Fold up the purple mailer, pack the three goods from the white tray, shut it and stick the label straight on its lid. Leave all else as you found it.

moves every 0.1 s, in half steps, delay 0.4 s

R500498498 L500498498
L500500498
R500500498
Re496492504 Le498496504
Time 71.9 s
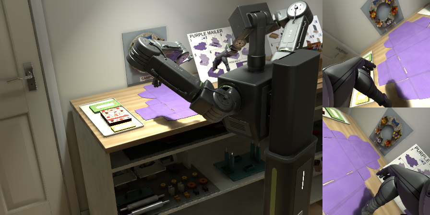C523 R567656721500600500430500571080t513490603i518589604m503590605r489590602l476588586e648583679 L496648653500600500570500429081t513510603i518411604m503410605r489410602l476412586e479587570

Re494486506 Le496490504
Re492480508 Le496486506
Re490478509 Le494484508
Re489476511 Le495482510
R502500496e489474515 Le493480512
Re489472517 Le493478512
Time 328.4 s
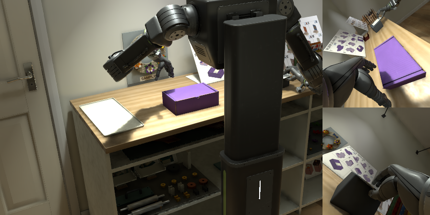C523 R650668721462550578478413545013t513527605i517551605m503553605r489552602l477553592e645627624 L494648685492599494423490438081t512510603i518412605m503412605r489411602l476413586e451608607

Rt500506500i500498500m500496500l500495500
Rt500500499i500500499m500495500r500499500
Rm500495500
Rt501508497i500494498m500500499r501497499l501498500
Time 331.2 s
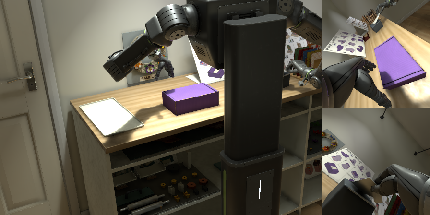C523 R652656718461548579479412543000t513536605i518544606m503546605r490542601l477542592e669600627 L494648685492599494423490438081t512510603i518412605m503412605r489411602l476413586e451608607

R460470428512504507500e504502422
R445476439510506505500
R435480445508506504500
R427484452508508504500
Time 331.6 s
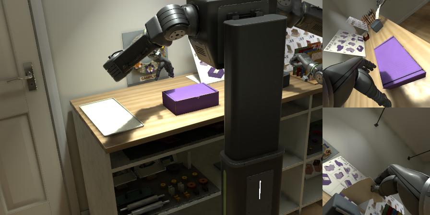C523 R652646706459539582485408536000t513536604i518544606m503546605r490542602l477542592e675591619 L494648686492599494423490438081t512510603i518412605m503412605r489411602l476413586e451608607

R422486456506508504500
R414486462506508502500
R404486467504506502500
R394488474504506502500e472540465
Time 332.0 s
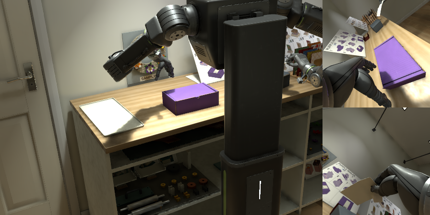C523 R641642696462534586488406532000t513536604i518544606m503546605r490542602l477542592e674593607 L494648685492599494423490438081t512510603i518412605m503412605r489411602l476413586e451608607

R385490480504508502500e462554470
R373492489502508500500e451568475
R362492499502508500500e435584477
R348492508500508498500e415598482
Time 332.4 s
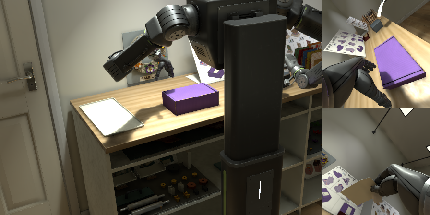C523 R626640691466531589491405530000t513536604i518544606m503546605r490542602l477542592e670598599 L494648685492599494423490438081t512510603i518412605m503412605r489411602l476413586e451608607

R333494519498510498500i499489495e387610488
R317494530498510498500
R302494542496510496500
R285494555496510496500e308606542
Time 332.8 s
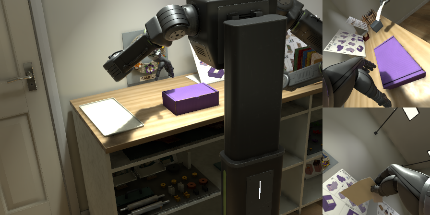C523 R604639691472530591493405529000t513536604i518544606m503546605r490542602l477542592e660612594 L494648685492599494423490438081t512510603i518412605m503412605r489411602l476413586e451608607

R304492552494508496500e337578563
R370494535e401542555
R439496515e458516530
hold
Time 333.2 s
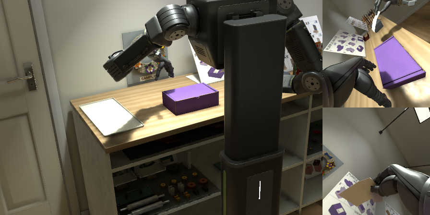C523 R572639698480532592494405532000t513536605i519543605m503546605r490542602l477542592e632632595 L494648685492599494423490438081t512510603i518412605m503412605r489411602l476413586e451608607

hold
hold
hold
hold
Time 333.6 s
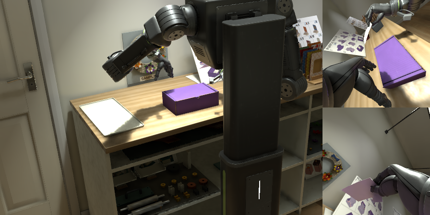C523 R555638702482534592494406534000t513536605i519543605m503546605r490542602l477542592e619637602 L493648685492599494423490438081t512510603i518412605m503412605r489411602l476413586e451608607

hold
R502500500
R504500498
hold
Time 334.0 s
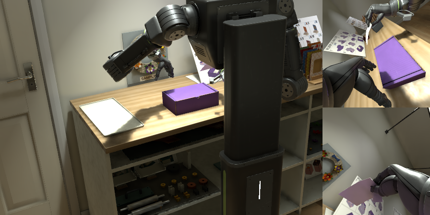C523 R555638702481534592493406534000t513536605i519543605m503546605r490542602l477542592e619637602 L493648685492599494423490438081t512510603i518412605m503412605r489411602l476413586e451608607

R502500498
hold
hold
R452502468504504504500e485506517 L520502507e505494516
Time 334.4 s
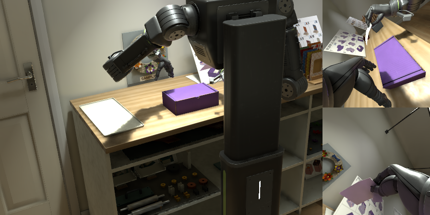C523 R556638702481534592493406534000t513536605i519543605m503546605r490542602l477542592e619637602 L494648685492599494423490438081t512510603i518412605m503412605r489411602l476413586e451608607

R409508439508506506500e461510524 L535506512e507490526
R384516422510508507500e437512517 L533506512e507490526
R388522426510506505500e422510506
R407526439508504506500e426506502
R427528454506502506500e438504503 L502500498
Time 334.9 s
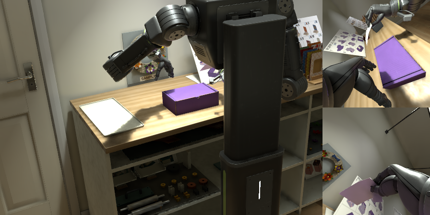C523 R552638700482533593495406533000t513536605i519543605m503546605r490542602l477542592e617638604 L495648686492599494423490437081t512510603i518412605m503412605r489411602l476413586e452607608

R455534474e456502510
R477540489e471502514
R492544498500500500500e483500517
R500546498 L506500500
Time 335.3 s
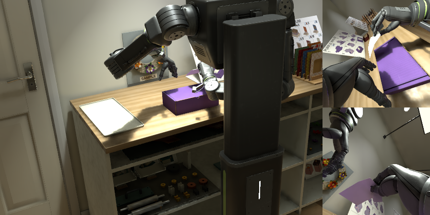C523 R534642688485527595499404527000t513536605i519543605m503546605r490542602l477542592e605639605 L498649687492599494423490438081t512510603i518412605m503412605r489411602l476413586e452606610

R505544488 L518502499
R509538480 L532508500
R511536473498500500500 L542510502
R509536476496500498500 L546512504
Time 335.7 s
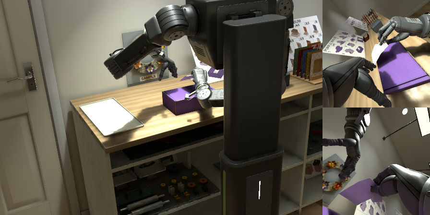C523 R529649686485526595501403526000t513536605i519543605m503546605r490542602l477542592e601639607 L498649688492599494423490438081t512510603i518412605m503412605r489411602l476413586e452606610

R509536480492500498500 L548514503
R507536484488500497500 L548514501
R505532486484500495500 L548514501
R503526488484500495500 L546512502
